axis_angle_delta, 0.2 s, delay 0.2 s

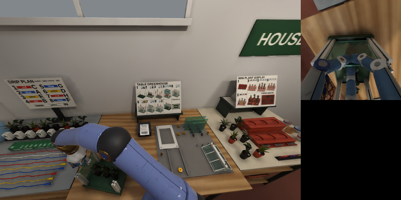R 330 504 156, 0 -3 -100, 68 -74 2, 4, tips 0 -9 147, 8 4 147, -11 7 147. Base. Camera 28 143 804, 81 -8 -58, -9 -100 0

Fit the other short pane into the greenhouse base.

position: 1.4 -4.7 4.2; rotation: -0.01 0.07 -1.00 4.2; gripper: 2.2; thumb: 0.0 -1.0 0.0; index: 0.9 0.6 0.0; middle: -0.5 0.3 -0.1
